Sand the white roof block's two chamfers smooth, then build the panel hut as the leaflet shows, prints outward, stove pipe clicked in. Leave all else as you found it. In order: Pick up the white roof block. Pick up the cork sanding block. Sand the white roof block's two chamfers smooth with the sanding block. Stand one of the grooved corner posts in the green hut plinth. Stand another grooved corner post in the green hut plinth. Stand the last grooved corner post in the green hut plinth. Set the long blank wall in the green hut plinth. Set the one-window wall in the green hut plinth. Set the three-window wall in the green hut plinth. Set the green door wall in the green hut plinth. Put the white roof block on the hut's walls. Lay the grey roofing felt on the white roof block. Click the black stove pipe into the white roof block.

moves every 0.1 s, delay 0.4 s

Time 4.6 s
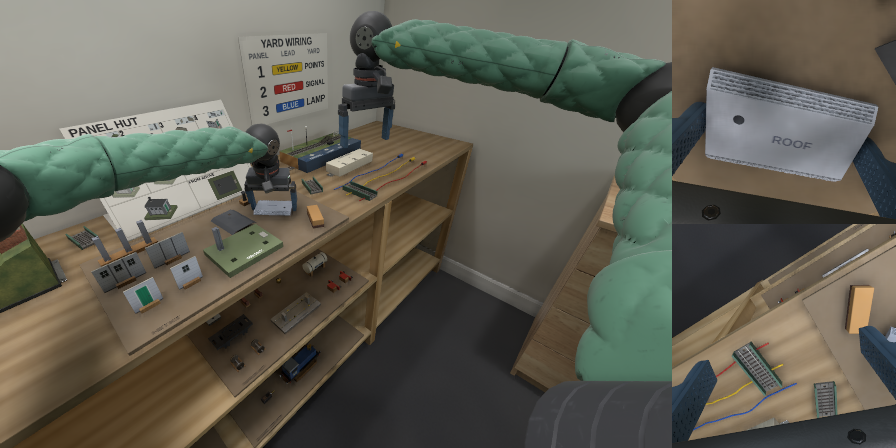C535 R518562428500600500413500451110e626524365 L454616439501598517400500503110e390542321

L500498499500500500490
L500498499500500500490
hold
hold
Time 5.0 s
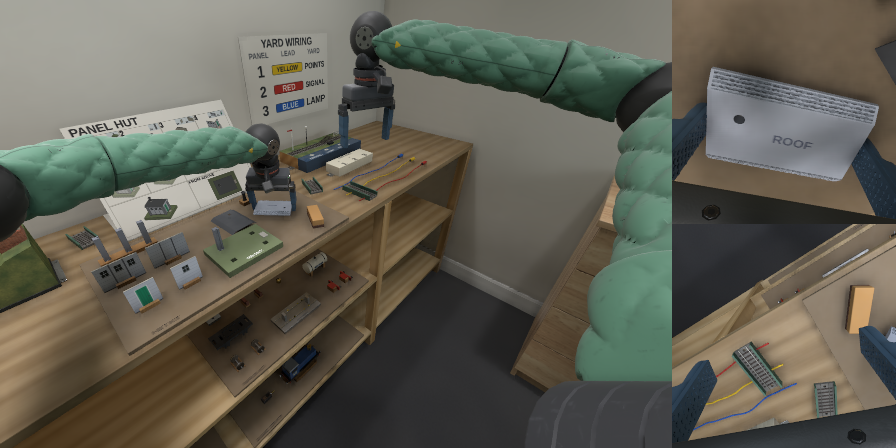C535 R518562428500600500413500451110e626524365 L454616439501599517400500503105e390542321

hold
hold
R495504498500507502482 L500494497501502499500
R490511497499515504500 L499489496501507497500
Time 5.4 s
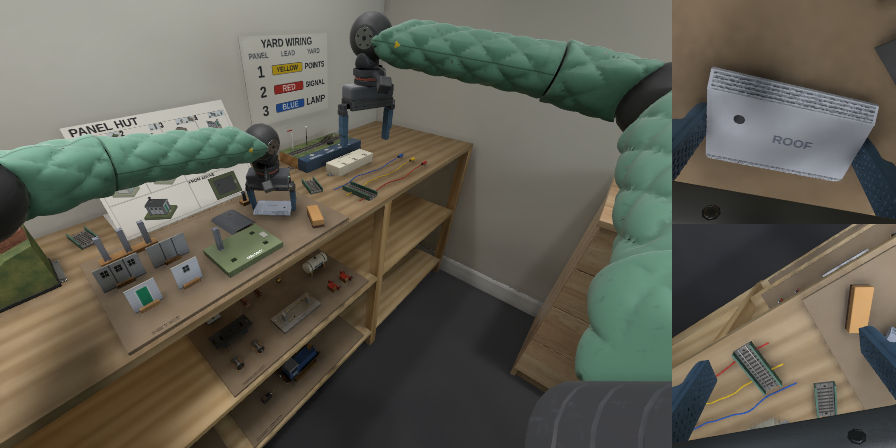C535 R518562428500600500413500451110e626524365 L454616439501599517400500503105e390542321

R482522496496527507500 L498480492501518494500
R475530496494537509500e493512508 L497474489503528490500
R470537496491544511500e493512508 L498468486506536487500
R469538495489546511500e493513508 L497467483509541485500
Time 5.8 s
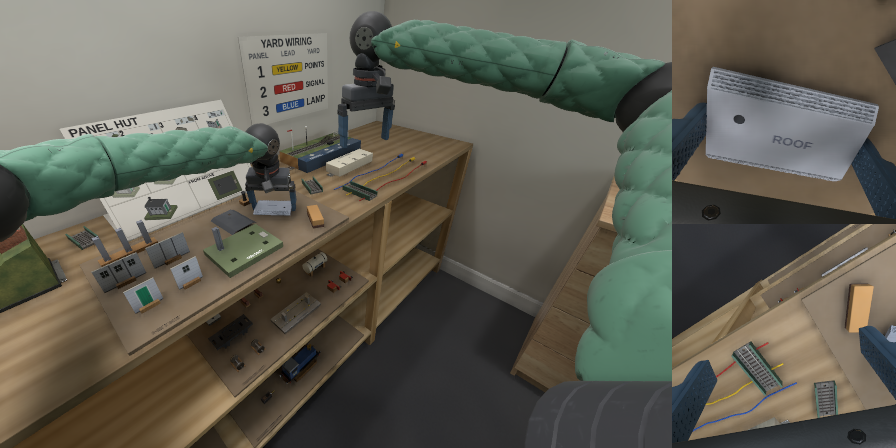C535 R517564428498600500410498457100e626525365 L454615439502598518400501505105e388541320

R469539495487547511500e491514509 L498465482513543484500
R468540495484547510500e491515509 L497464482516543483500
R468538495482546510500e489514510 L498466483519539484500
R469538496481544509500 L498469485520534485500
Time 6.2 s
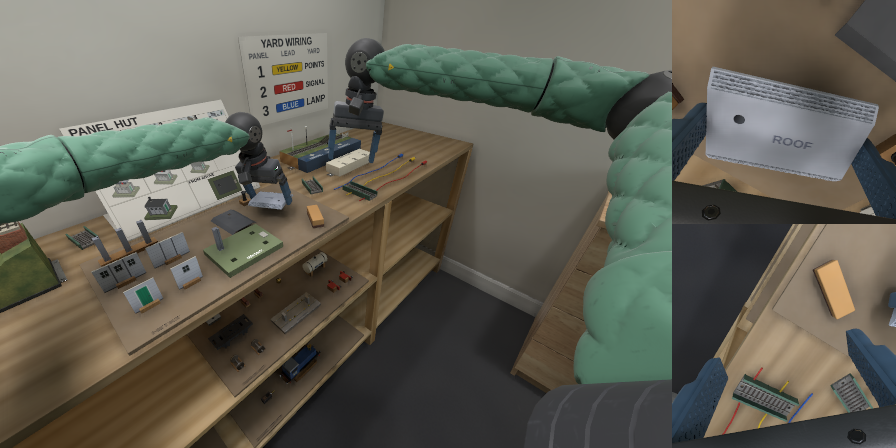C535 R507577427484598494402484511092e625529367 L454605434523596518412513546105e375546313

R473536496481540507500 L498475488516525488500
R477531496482533506500 L498483491511516492500
R484521497487522505500 L500491495506508496500
R492512498493511503500
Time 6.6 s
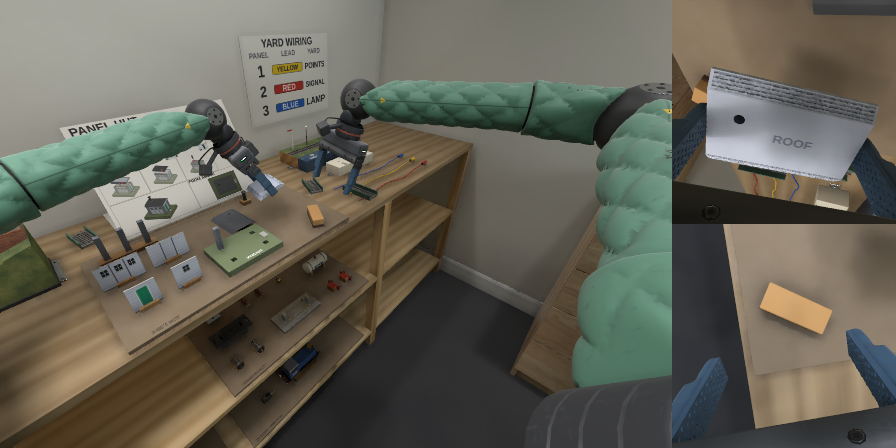C535 R494594426465593489434483573092e623534370 L453591428554583517457510590105e363558306

R497504498498505501500
hold
L499497498
hold
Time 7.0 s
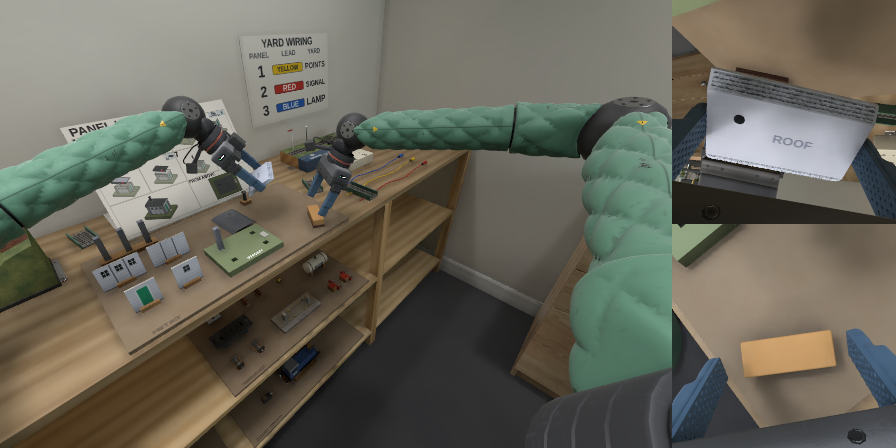C535 R485606425453587486470499595092e621539372 L453585425565574515477500597105e361562304

hold
L500499499
R500497498
L501499499
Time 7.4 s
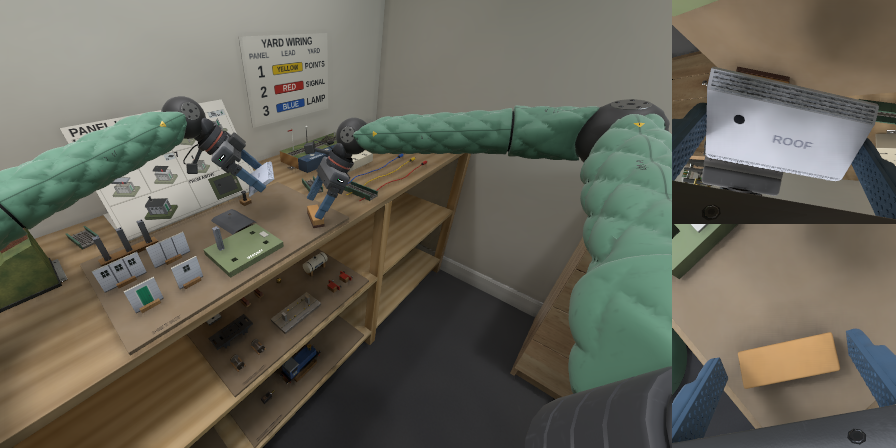C535 R485607425452587486472500596092e621539372 L452585425565574515477500597105e361562304

hold
hold
hold
R500499499
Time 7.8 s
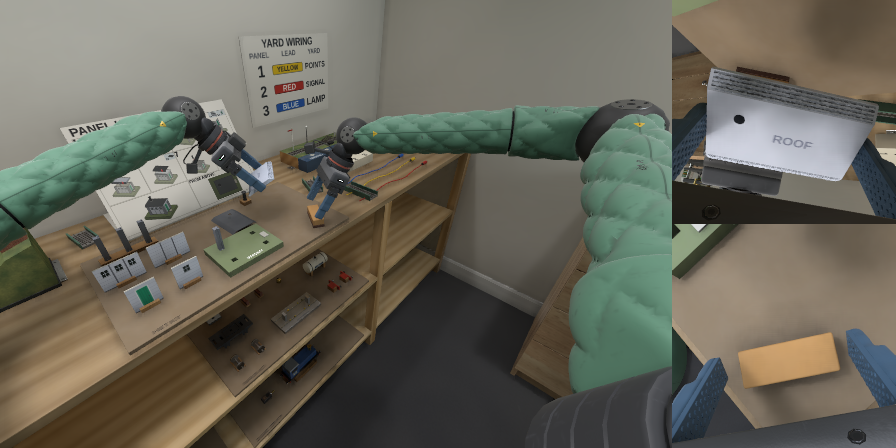C535 R485607425452587486472500596092e621539372 L453585425565574515477500597105e361562304

R500502499
R499506499e492501505
R499509499
R500510499500499500500
R500510499
R500507499
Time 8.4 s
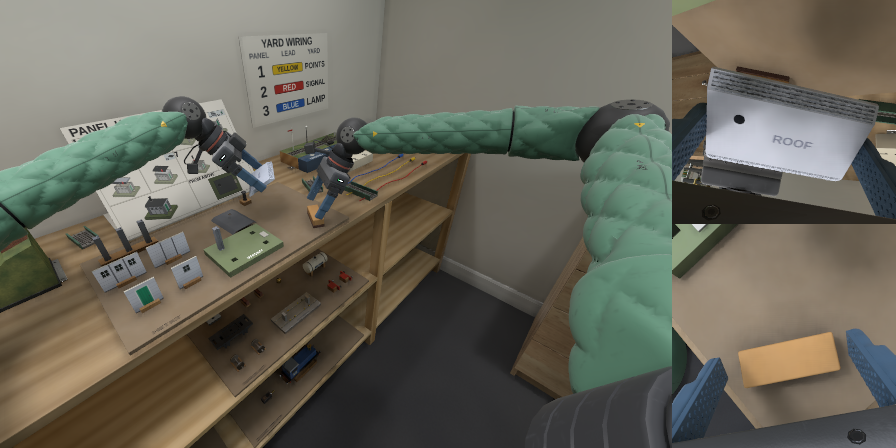C535 R485608425452587486472500596092e621539372 L453585425565574515477500597105e361562304

R500504498
R500501498
hold
R499498499500500500460
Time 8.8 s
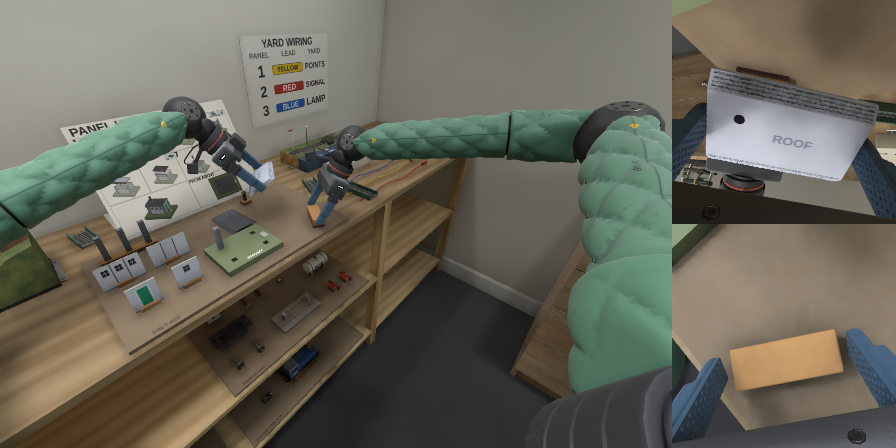C535 R485613425452587486471500596092e620540372 L453585425565575515477500597105e361562304

R499498499500500500460
R500498499500500500460
R500499499500500500460
R500498498500500500490
R500498498500500500490
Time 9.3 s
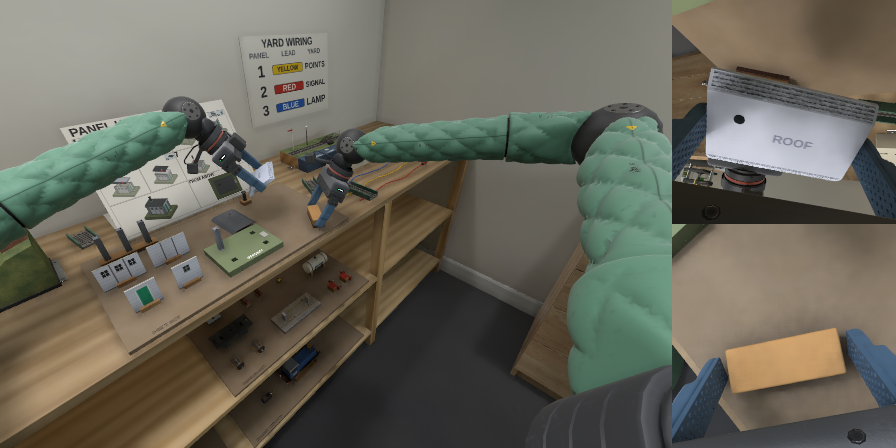C535 R485614425452587486471500596092e620540373 L453585425565574515477500597105e361562304

R500498499500500500490
hold
hold
hold
hold
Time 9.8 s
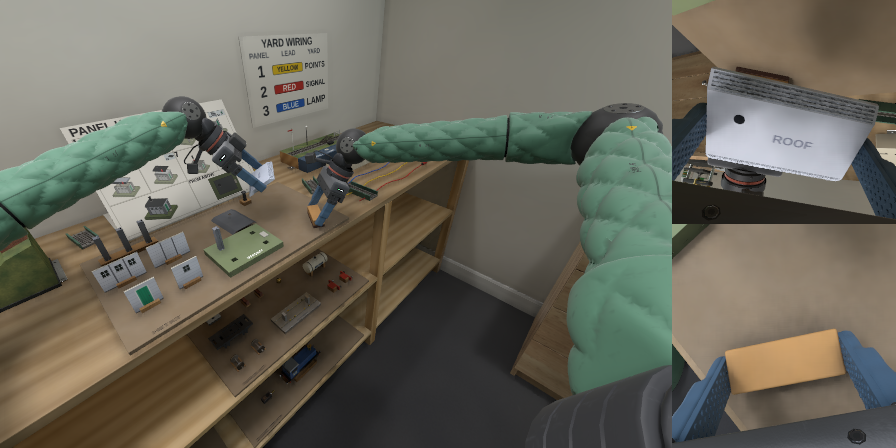C535 R485614425452587485471500596079e620540373 L453585425565574515477500597105e361562304

hold
R498493498
R495485498500501500500
R490472499
R484460499500501500500e484486507 L500498498
R479450500e480480508
R476444500500501500500e477479509 L500498499
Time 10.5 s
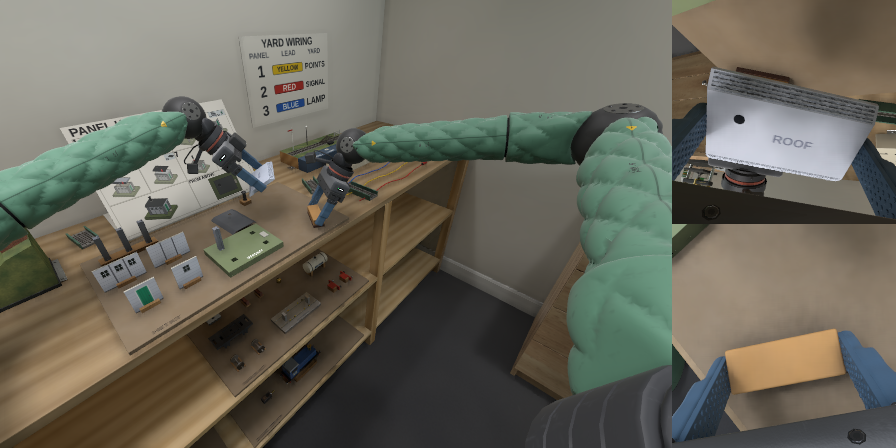C535 R484612425452586485471500596079e620540373 L453585425565574515477500597105e361562304

R475442499500502500500e476480509
R475444499e474480509
R473448499500501500500e472481509
R472456500500502500500e469483510
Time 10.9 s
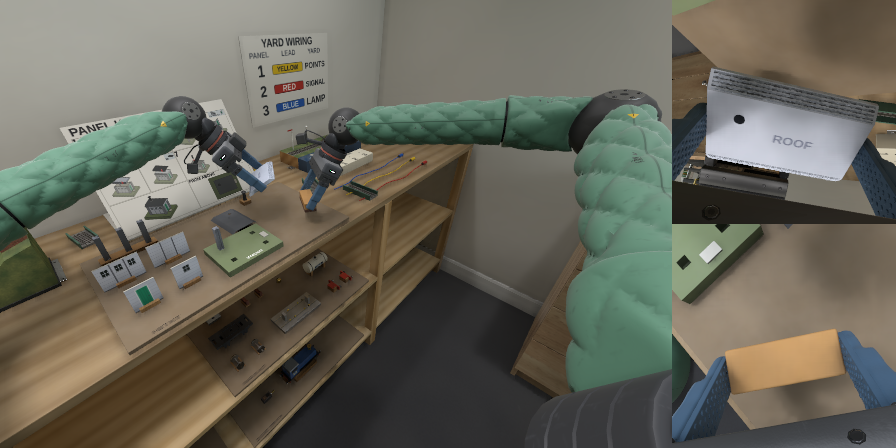C535 R478596425452586486473500596079e615532374 L453585425565574515477500597105e361562304

R472476499e470491511
R474495499501501500500e472497511
R481506499
R489507499
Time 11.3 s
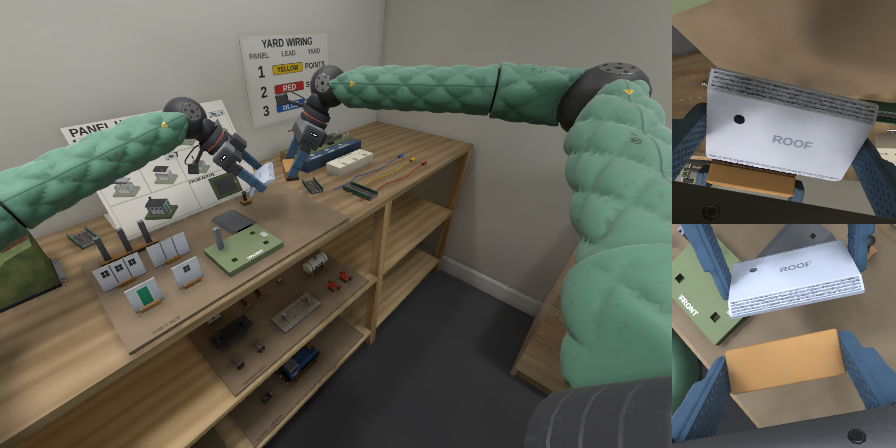C535 R467574426451586487475501597079e606523377 L453585425565575515477500597105e361562304

R496504499
hold
hold
R499498498
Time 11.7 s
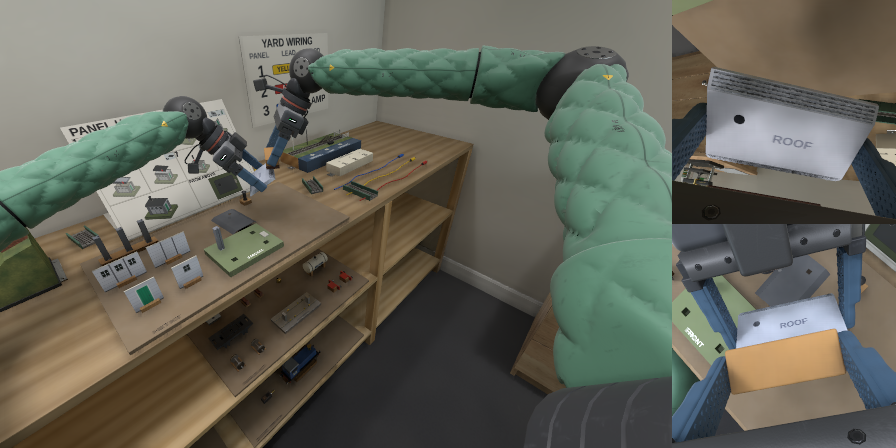C535 R458572426452587488476500597079e600521379 L453585425565574515477500597105e362562304

hold
hold
hold
L499497498
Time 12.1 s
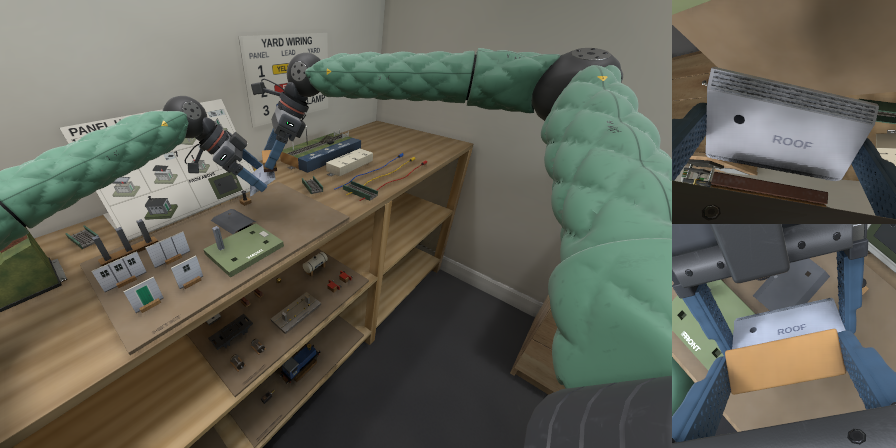C535 R457573426451587488476500597079e599521379 L453585425565575515477500597105e361562304

hold
hold
hold
R500503499500501500500 L500498498
R500508499 L500498498500501499500
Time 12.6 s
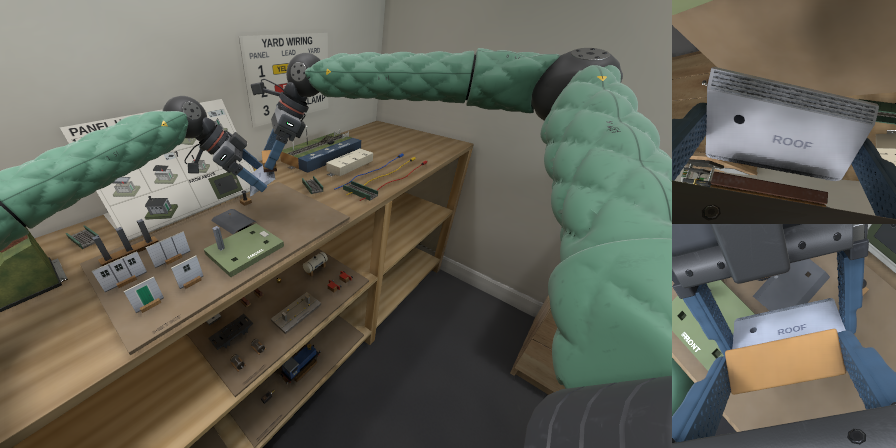C535 R457573426451587488476500597079e599521379 L453585425565574515477500597105e361562304

R500509499 L500498498
R501506496
R504503480
R507501466e511501496
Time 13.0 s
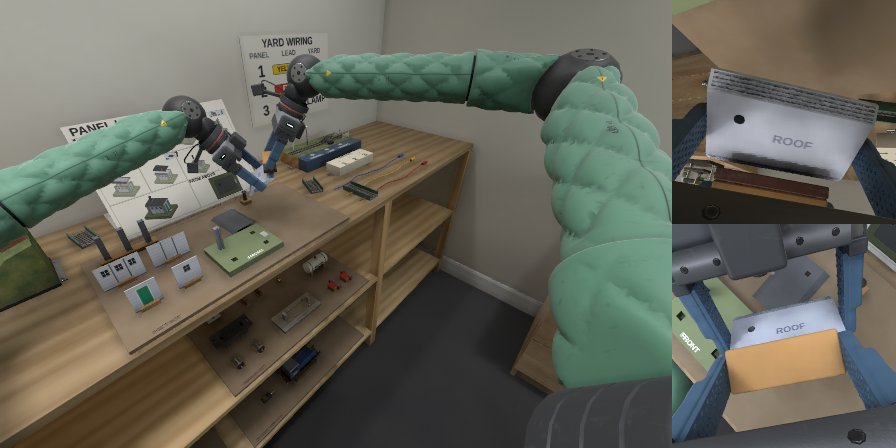C535 R457575426451587488477500597079e599522379 L453585425565574515477500597105e361562304

R506500471
R501500490
R495502514
R491503533
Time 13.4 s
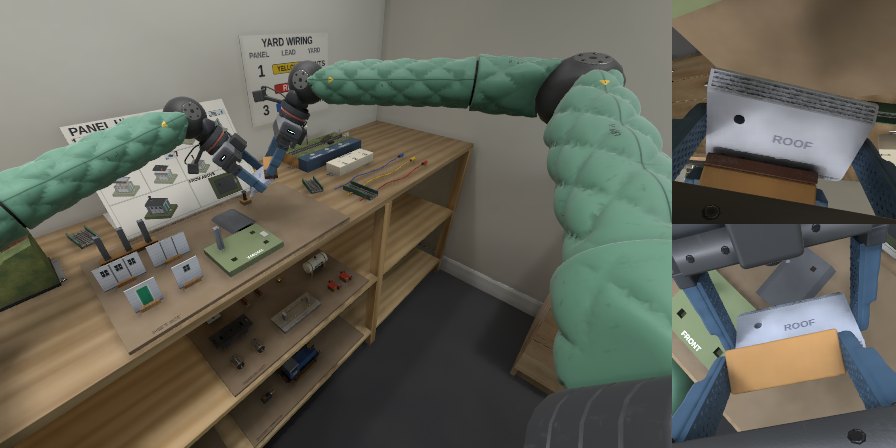C535 R459577419451586489478500597079e604522377 L453586425565575515478500598105e361563304

R490502543e469506514
R490501541e469506513
R494500526e476505510
R498501505
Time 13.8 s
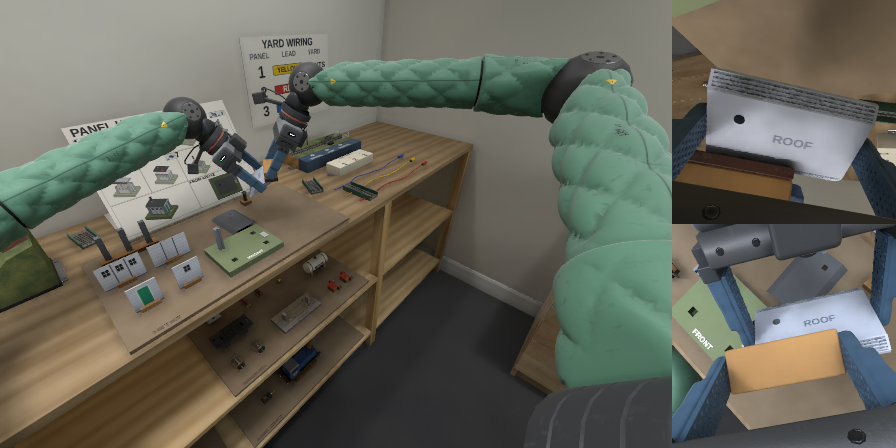C535 R457576424451586488477500597079e600523379 L453586426565575515477500597105e361563305

R504500482
R507501464
R510501454e516501494
R510501455e515501494
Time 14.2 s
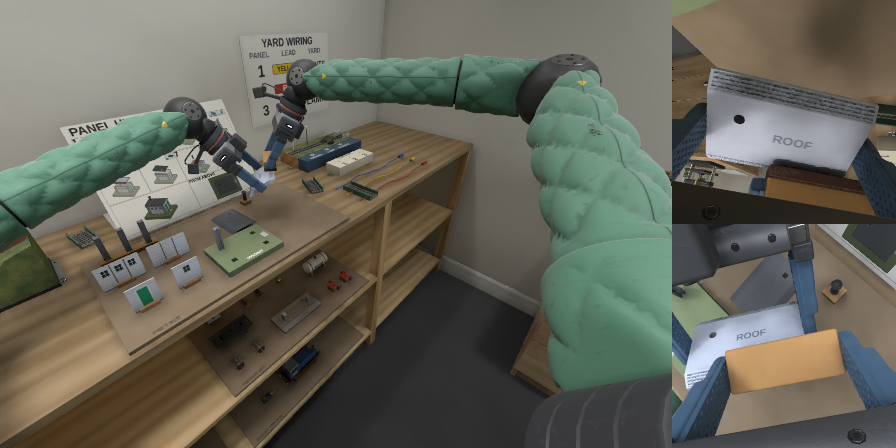C535 R455577435451586488477501597079e595523381 L453586425565575514478501597105e362562304

R506502469e508502497
R501502489
R495502514
R491502533
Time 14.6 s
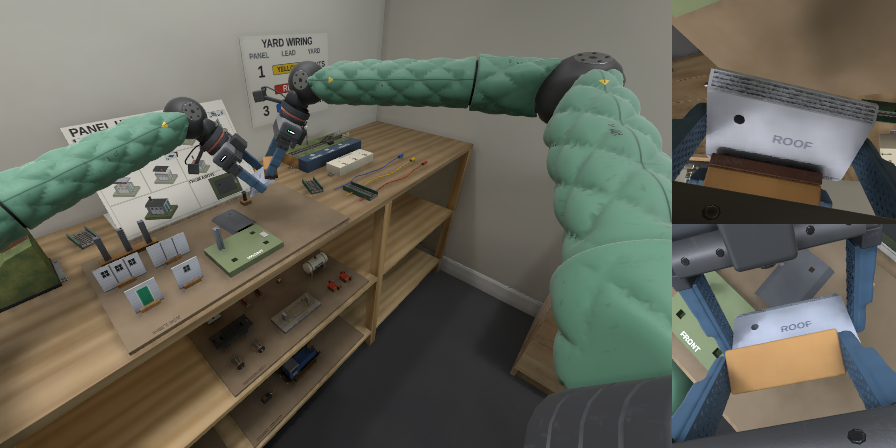C535 R459576420451586489478500597079e603522378 L453586425565575515478500598105e361563304

R489502543
R490502542e469506513
R494501525
R498500506
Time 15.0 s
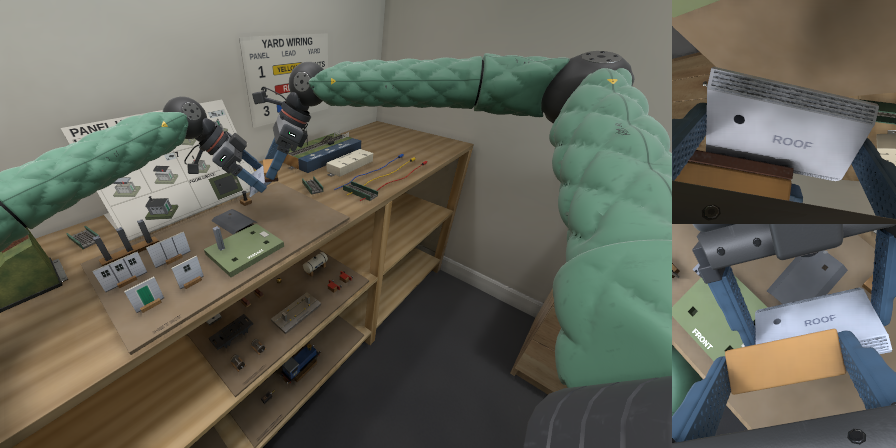C535 R458576424451586488477500597079e601523379 L453586425565575515477500597105e361562305

R504500482
R508500464
R510501453e517501494
R509502455e515500494
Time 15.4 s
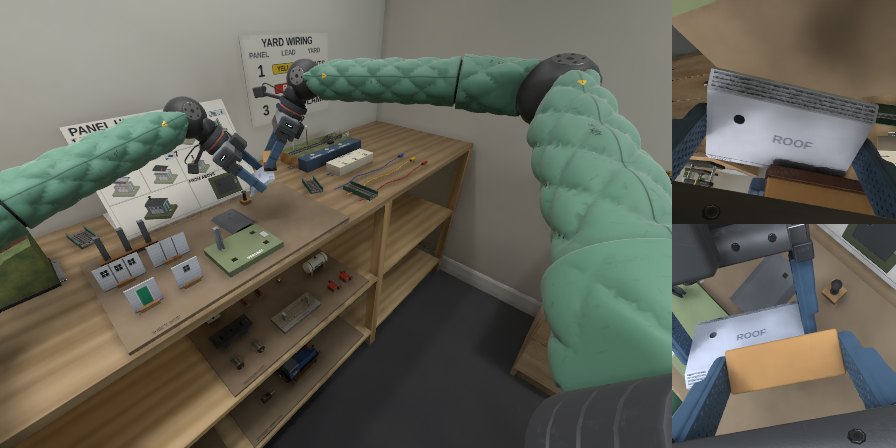C535 R455577435451586488477501597079e595523381 L453586425565575514478501597105e362562304

R505502470
R501502490
R496502514
R492502533
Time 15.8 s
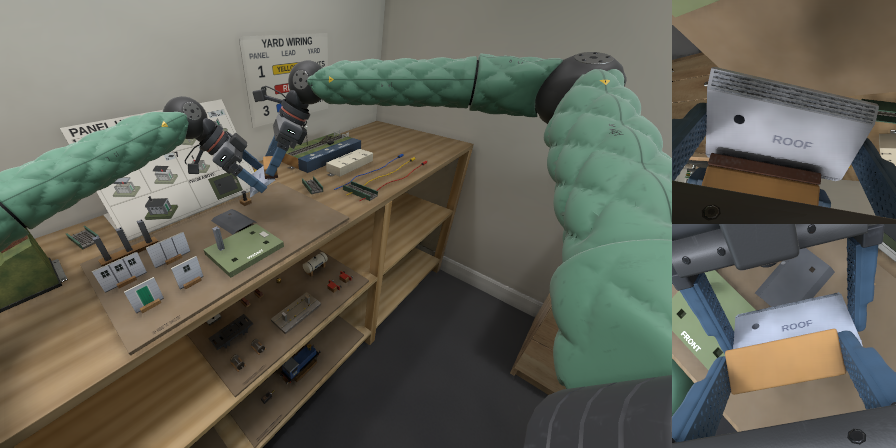C535 R459576420451586489478499597079e603522378 L453586425565575515478500598105e361563304

R489502543e468506514
R489502541e468505513
R494501525
R499500507
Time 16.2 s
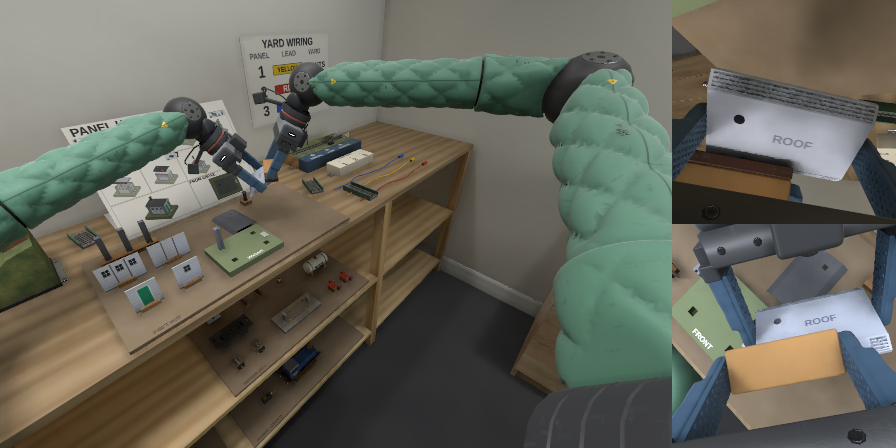C535 R458576424451586488477500597079e601523379 L453586425565575515477500597105e361563305

R504500482
R507501464
R509501454
R509502456e515500494
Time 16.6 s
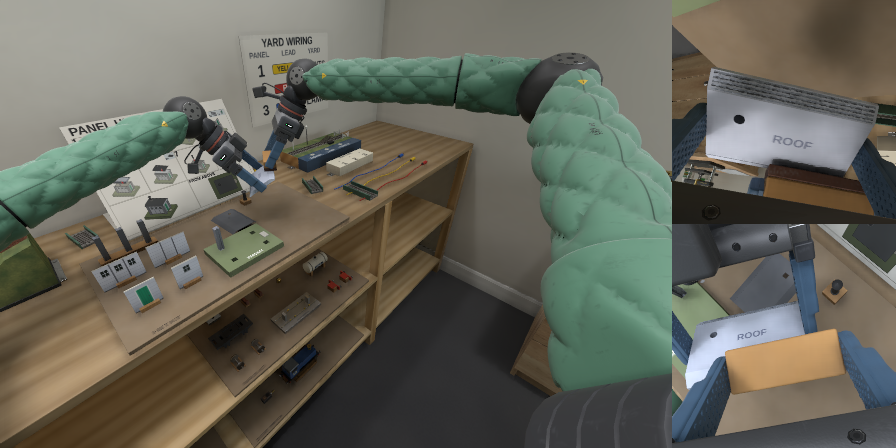C535 R455577435451586488477501597079e595523381 L453586425565575514478501597105e362562304

R506502470
R501502489
R495502514
R492502533
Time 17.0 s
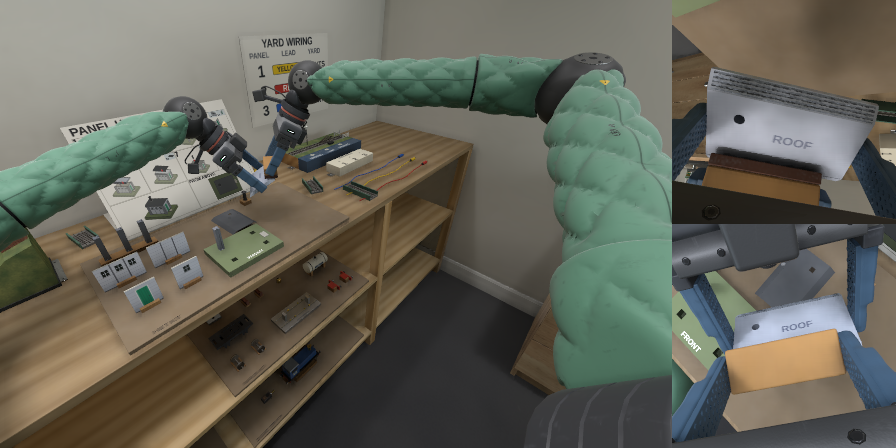C535 R459576420451586489478499597079e603522378 L453585425565575515478500598105e361563304

R490502543
R490502541e469506513
R493501525
R498500506
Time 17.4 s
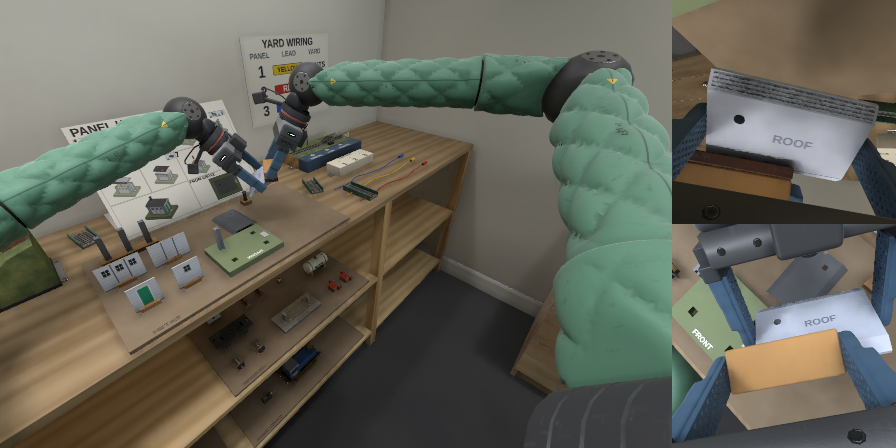C535 R458576424451586488477500597079e601523379 L453586425565575515477500597105e361563305

R504500482
R507500467
R506499472500500500500
R503497487
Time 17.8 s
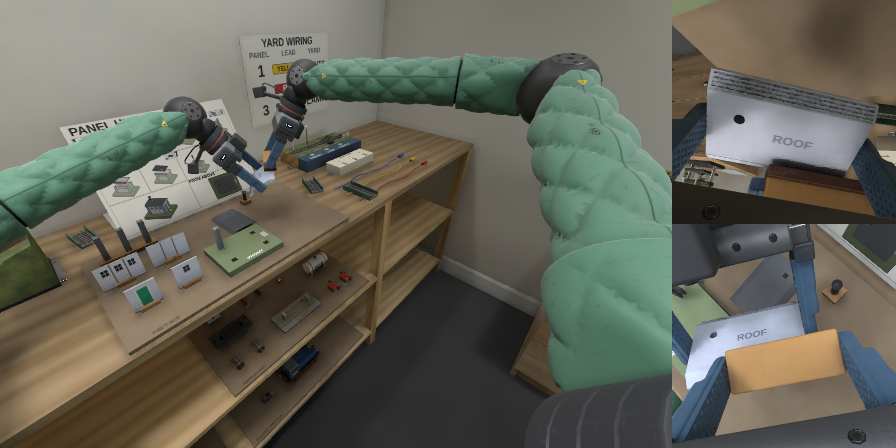C535 R455577435451586488477501597079e595523381 L453586425565575514478501597105e362562304

R506494498
R514490502e503500499
R527487505e513501495
R535486506
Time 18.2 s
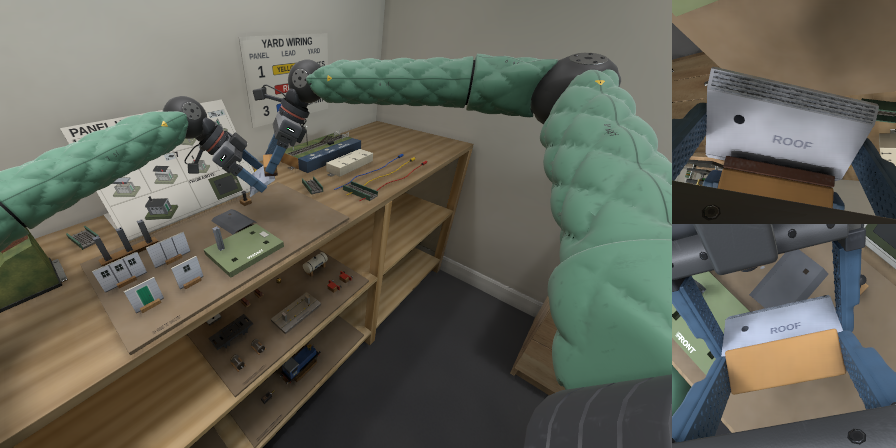C535 R457576426451586489478500597079e600523380 L453585425565574515478500598105e361563305

R531490505
R521493503
R509496501
hold
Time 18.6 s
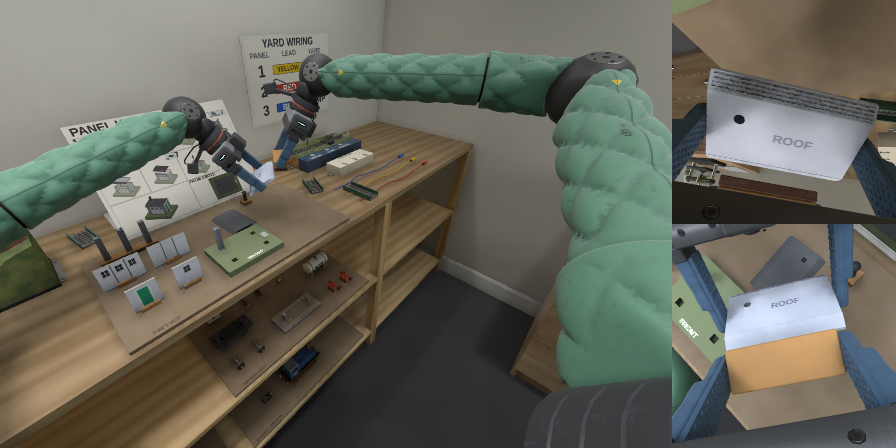C535 R467572428451586488478500597079e608523376 L453585425566574515478500597105e361563304

hold
hold
hold
hold
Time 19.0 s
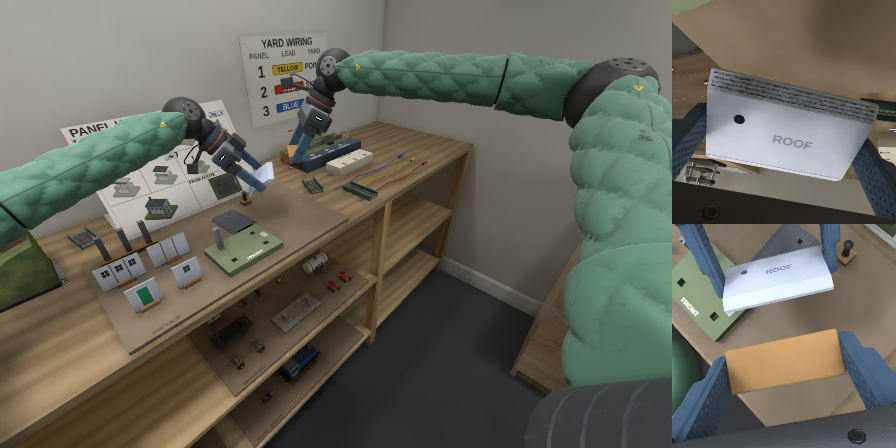C535 R473571430451586488477500597079e611524374 L453585425566574515478500597105e361563304

L500498498
L500498498
hold
hold
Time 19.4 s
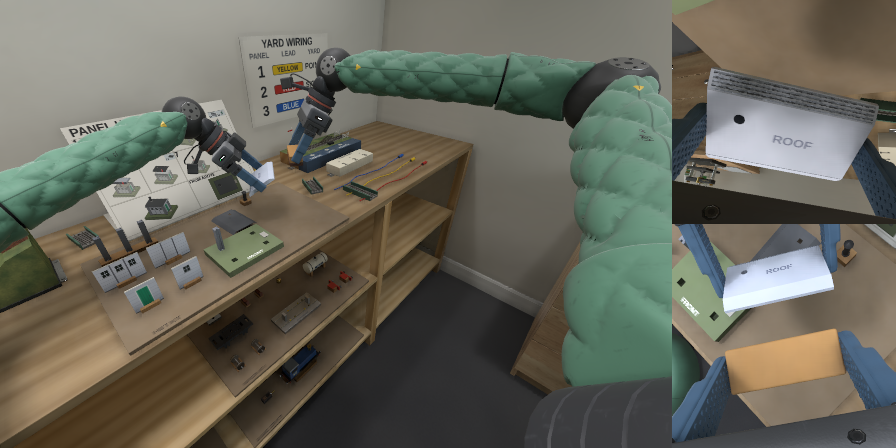C535 R473571430451586488477500597079e611524374 L453585425566574515478500597105e361563304

L500498498496495500500
L500498498490488500500
L499498499481478499500
L499498499474470498500
L499498499471464499500
L499498498470461499500e508476506
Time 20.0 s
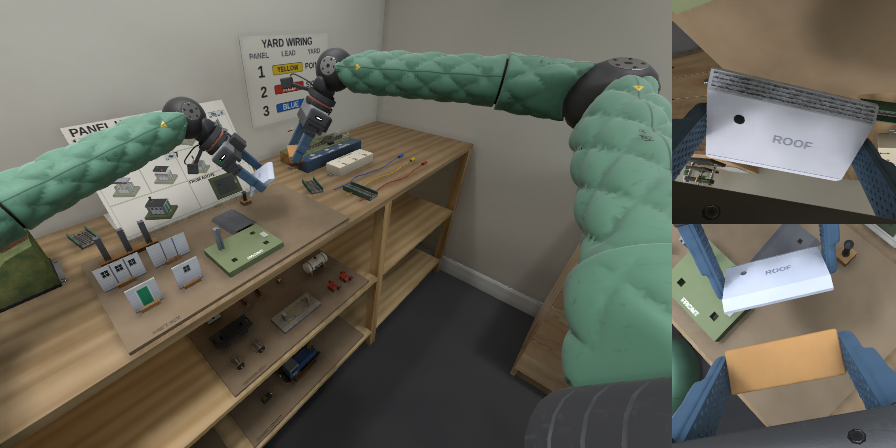C535 R473571430451586488477500597079e611524374 L453585425565575515473504596105e361561304

L499498498469459499500
L499498498470459499500
L499498499471458499500
L499498499472458499500
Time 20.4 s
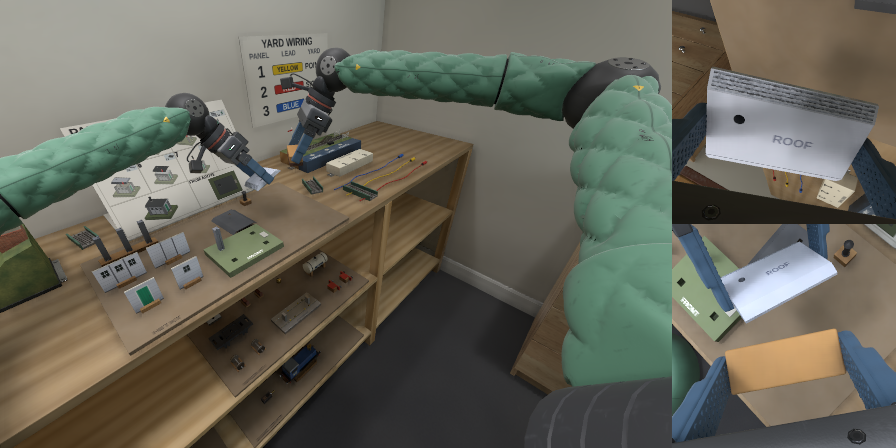C535 R473571430451586488477500597079e611524374 L453585425560579514435537567105e362552305

L498498498472457499500
L499498498473457499500
L499498499474455500500e517475507
L499498498475455500500
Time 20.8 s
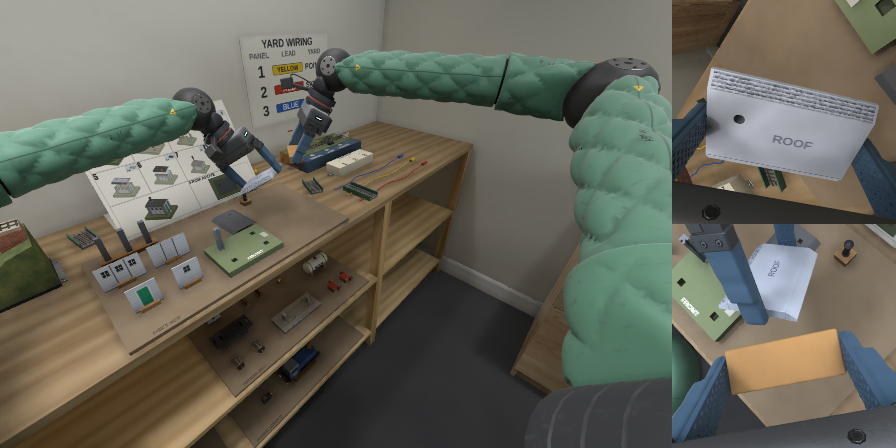C535 R473571430451586488477500597079e611524374 L453586425553584513416554499105e364541306

R496499498 L499497498476454501500
R490499496 L498498498477455501500
R482501494 L499498499478455501500
R476502493e476496510 L498499499481459500500
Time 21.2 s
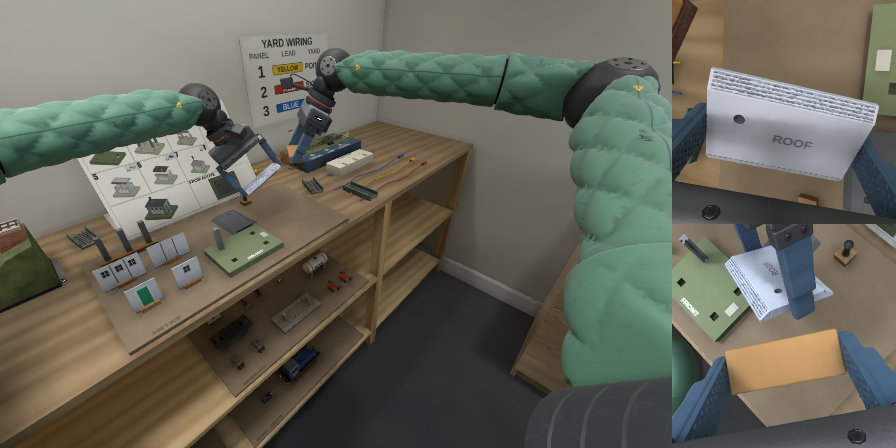C535 R473571430451586488477500597079e611524374 L453586425546588511440540431105e368529306

R473502493501500500500 L498498499486469501500
R472501492 L499498498491479501500
R479500493 L501497498496490500500
R487500496 L500498498499497500500
